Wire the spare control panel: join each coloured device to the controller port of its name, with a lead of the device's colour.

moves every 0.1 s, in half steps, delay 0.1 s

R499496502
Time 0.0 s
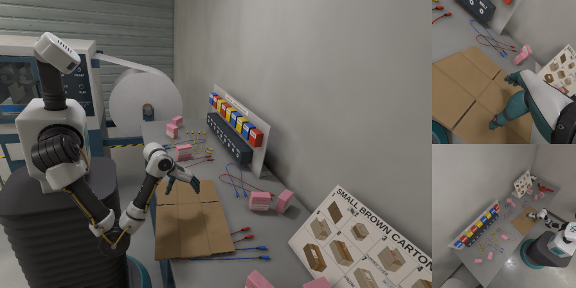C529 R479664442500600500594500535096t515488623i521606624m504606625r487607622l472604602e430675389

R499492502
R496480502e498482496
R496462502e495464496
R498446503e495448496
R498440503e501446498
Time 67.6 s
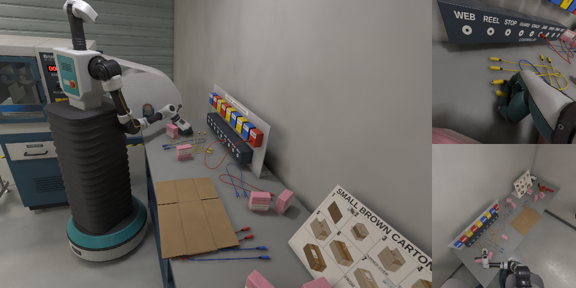C529 R466694638517595527589498454000t519536605i519557607m507543565r491541558l480538554e384658575

R511400473490504480500
R508392463492506481500
R508390461494506482500
R508390461495504483500
R507388462495504483500
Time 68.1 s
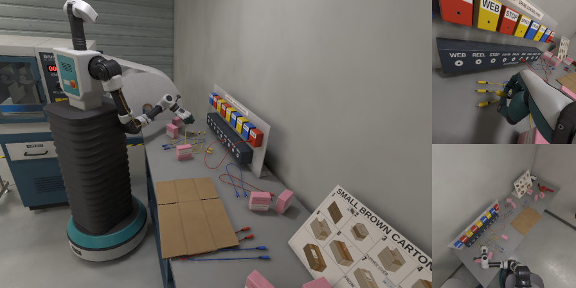C529 R469670631533593519585479452000t519536605i519557607m507543565r491541558l480538554e386657573

R506388467495506483500
R507388472495506483500
R506386479497504485500
R508386483497504485500
R507384488497504485500
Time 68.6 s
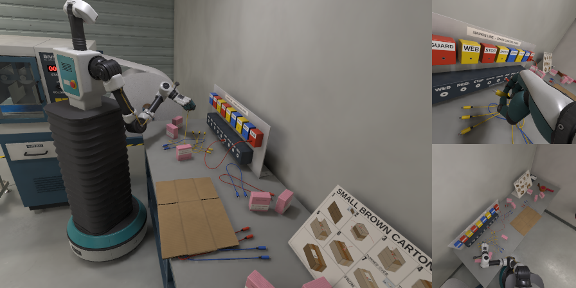C529 R472642623546587514579466450000t519536605i519557607m507543565r491541558l480538554e395655574

R509384492497504485500
R508382496500504484500
R507384501500504484500
R506384505500504487500
R507384508500502487500
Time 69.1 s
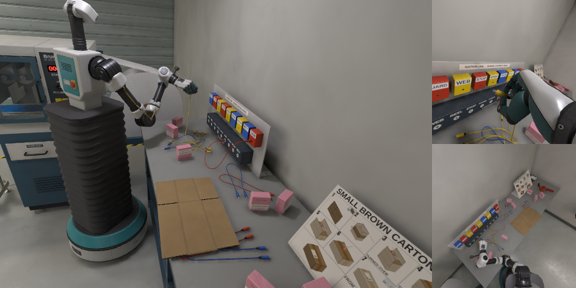C529 R475612620558581511572455447000t519537605i519557607m507543565r491541558l480538554e406648585

R504384511500502487500
R503384512500502487500
R500382513501502488500
R499382514501502488500
R499382514501502488500
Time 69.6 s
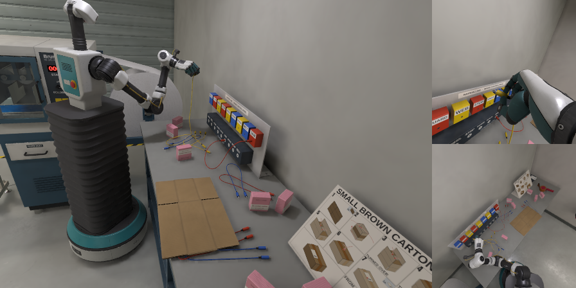C529 R477583623566574510567448446000t519537605i519557607m507543565r491541558l480538554e413633605

R496384515501502488500
R495382513501502488500
R491382511503502490500
R490382510503502490500
R487384507501502488500
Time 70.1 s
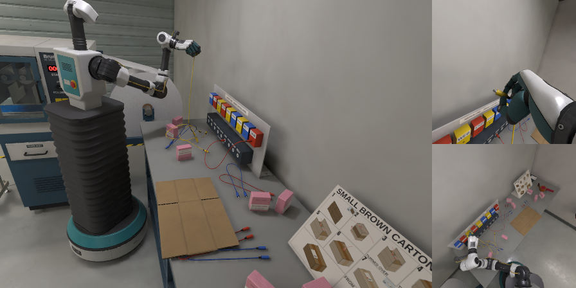C529 R478553627573568510560443444000t519537605i519557607m507543565r491541558l480538554e416611623

R486382502501502488500
R482384494501502488500
R478394483501504488500
R474406475503504487500
R473428466504506488500
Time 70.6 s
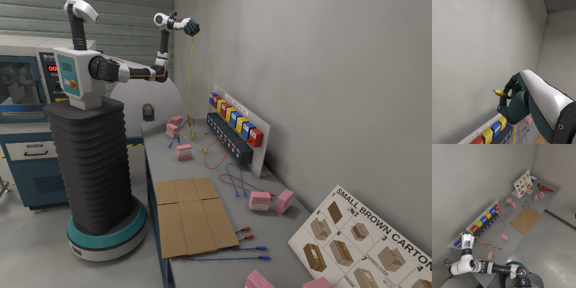C529 R475525626579561509554439442000t519537605i519557607m507543565r491541558l480538554e414589632

R474450465503506490500
R483472474
hold
hold
hold
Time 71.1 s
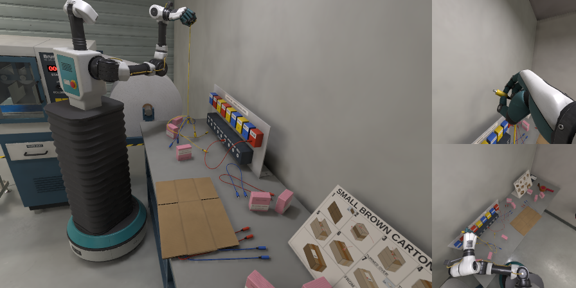C529 R471514620583556507548437439000t519537605i519557607m507543565r491541558l480538554e414581633

hold
hold
hold
R492496497
R492494497
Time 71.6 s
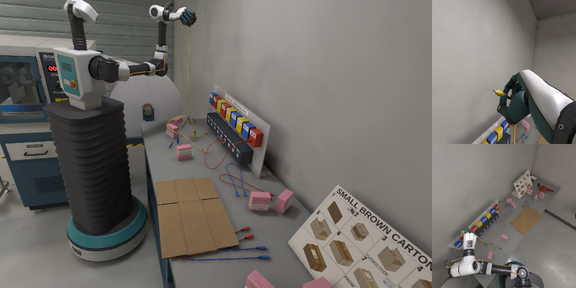C529 R471514620583556507548437439000t519537605i519557607m507543565r491541558l480538554e414581633

hold
hold
hold
hold
hold
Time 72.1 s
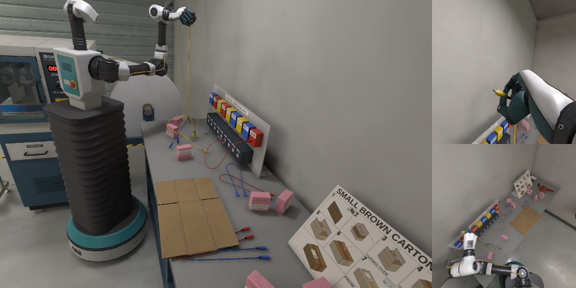C529 R470514620583556507548437439000t519537605i519557607m507543565r491541558l480538554e414581633

R495504496
R497514495
R498530493
R500544490
R500556487
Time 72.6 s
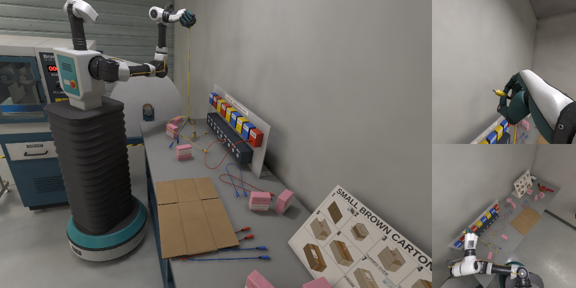C529 R471517619583556507547437439000t519537605i519557607m507543565r491541558l480538554e415585633

R501562486
R501566486
R501568486
R498560486
R499550489
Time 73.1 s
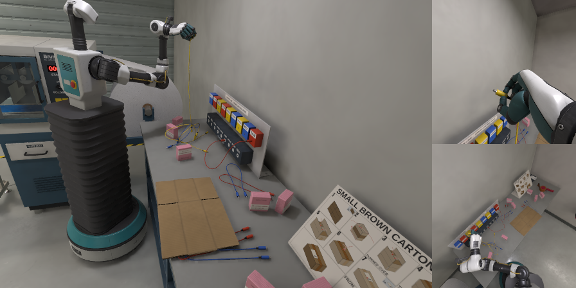C529 R472534616583555507547437439000t519537605i519557607m507543565r491541558l480538554e417602626

R497536490
R498522493
R497508498
hold
hold
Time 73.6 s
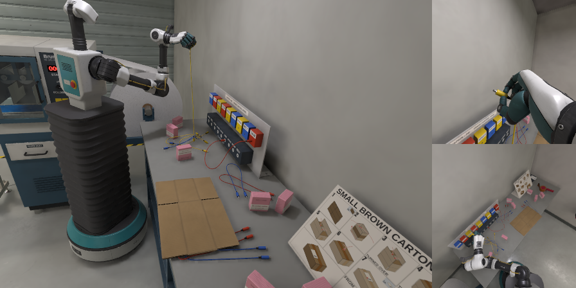C529 R473543614583555507547437439000t519537605i519557607m507543565r491541558l480538554e418611621

hold
hold
hold
hold
hold
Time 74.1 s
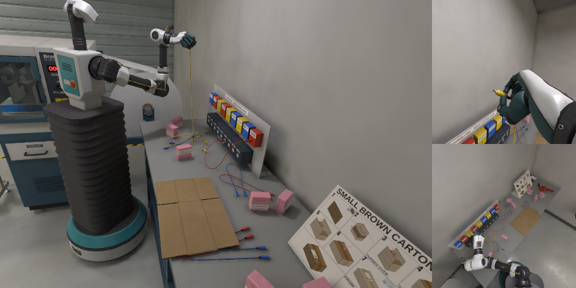C529 R473543614583556507548437439000t519537605i519557607m507543565r491541558l480538554e418611621

hold
hold
hold
hold
R494496498
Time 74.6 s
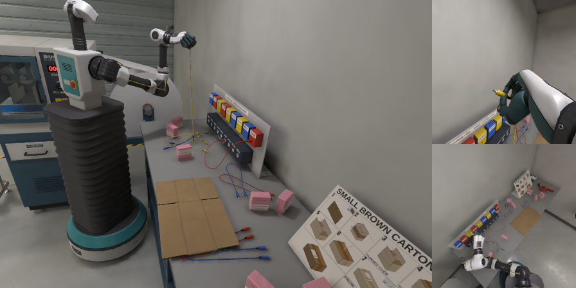C529 R473543614583556507548437439000t519537605i519557607m507543565r491541558l480538554e418611621

R491496498
R485498496503502500500
R475498496504504501500
R464500494506506502500
R453500491509506502500
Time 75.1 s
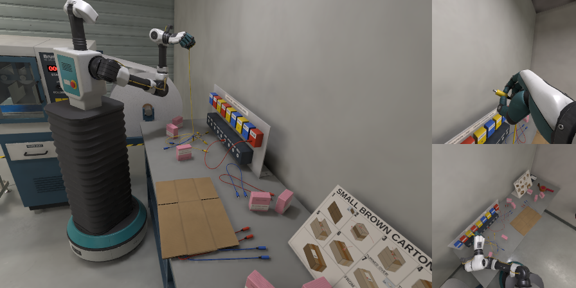C529 R471544613583556507547438437000t519537605i519557607m507543565r491541558l480538554e417611622

R447500489510508503500
R443500488512510504500
R439502487513510505500
R437502486512510507500
R436502488512510507500
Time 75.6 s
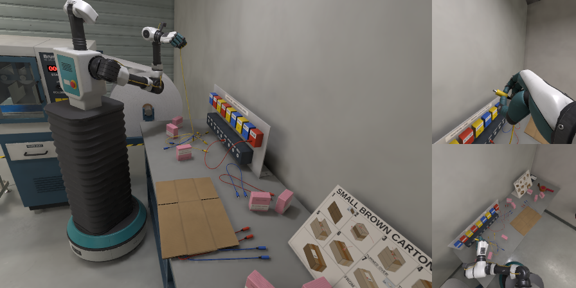C529 R458545611581558506544446428000t519537605i519557607m507543565r491541558l480538554e408609630

R439502487512510507500
R445502490511510509500
R452500490509508507500
R461500492508506506500
R472500493
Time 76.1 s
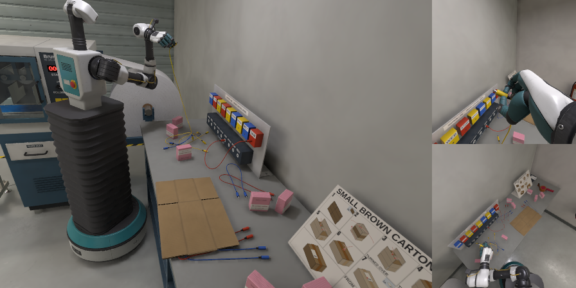C529 R444546608578562505541456420000t519537605i519557607m507543565r491541558l480538554e396604638

R481498495503502502500
hold
hold
hold
hold
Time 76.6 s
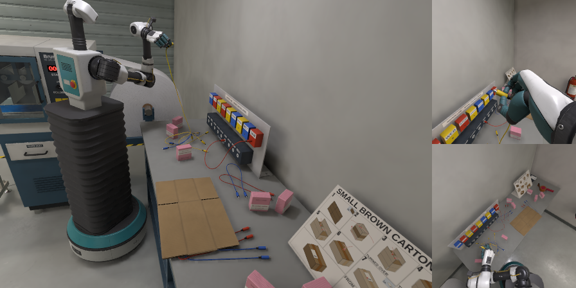C529 R440547607577564506540459418000t519537605i519557607m507543565r491541558l480538554e393603640

R494502498499502502500
R494510495495504503500
R493520489491506505500
R493530487487508507500
R492540484481510508500
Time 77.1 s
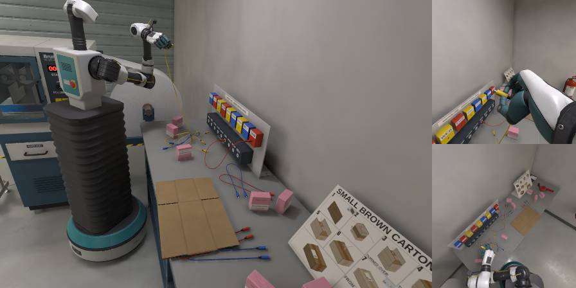C529 R440549606576565502539457418000t519537605i519557607m507543565r491541558l480538554e393605639

R490548480478512508500
R489554479477514510500
R489558479476514511500
R490556480476514511500
R490552480477512510500
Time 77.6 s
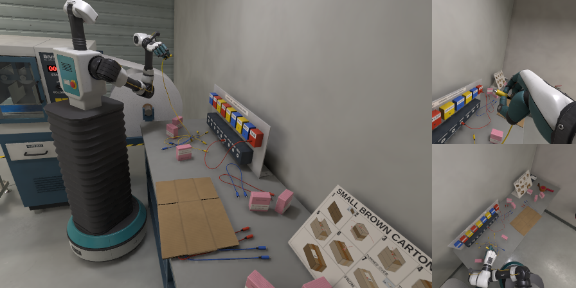C529 R438563601569570482535445424000t519537605i519557607m507543565r491541558l480538554e393620631

R491546483481510508500
R492538484482510506500
R493526489486508505500
R495514493
R495504496
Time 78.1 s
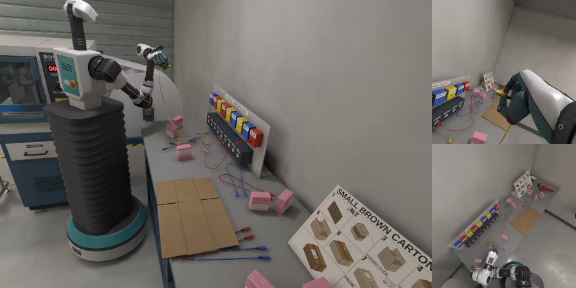C529 R437574596562569463532435431000t519537605i519557607m507543565r491541558l480538554e392634621

R496500499499500502500
hold
hold
hold
hold
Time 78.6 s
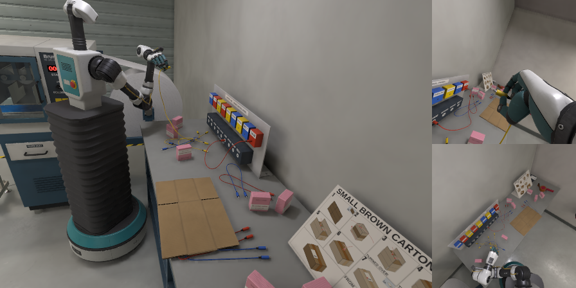C529 R436575596561570462532435432000t519537605i519557607m507543565r491541558l480538554e392635620

hold
R497496500
R499496502
hold
R497498500
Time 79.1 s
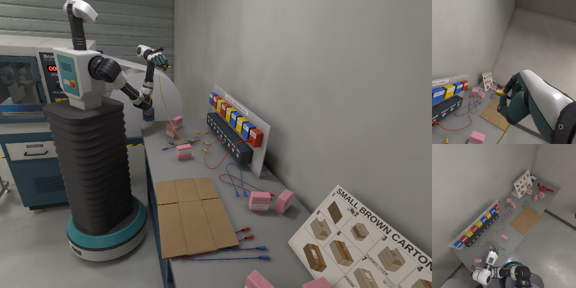C529 R437575596561570462532435432000t519537605i519557607m507543565r491541558l480538554e392635620

hold
hold
hold
hold
hold
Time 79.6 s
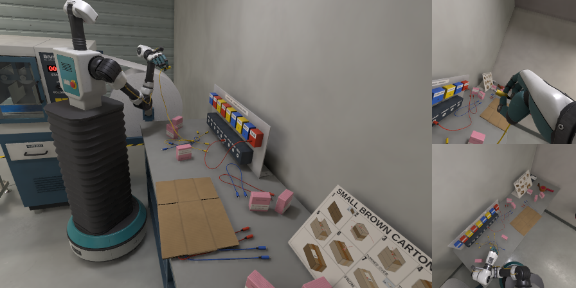C529 R437575596561570462532435432000t519537605i519557607m507543565r491541558l480538554e392635619

hold
R497490498500500497500
R498480493499500494500
R500464487499500489500
R502450484500502484500
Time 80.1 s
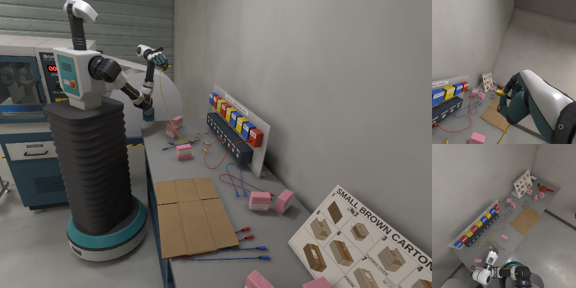C529 R437574595562568462531434432000t519537605i519557607m507543565r491541558l480538554e393634620

R504434478499502479500
R505422474499502476500
R506410469498502473500
R507402468498504470500
R509396466496506469500
